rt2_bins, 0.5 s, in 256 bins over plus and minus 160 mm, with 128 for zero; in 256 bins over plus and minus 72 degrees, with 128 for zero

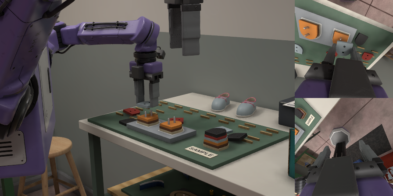R 393 -160 1178, 0 0 -100, 0 -100 0, 94. L 391 339 949, 0 1 -100, -62 79 1, 48. Camera 219 -910 1274, 13 96 -24, 99 -15 -4

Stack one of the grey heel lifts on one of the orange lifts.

0 128 128 128 128 128 128 0 128 119 128 128 128 121 152
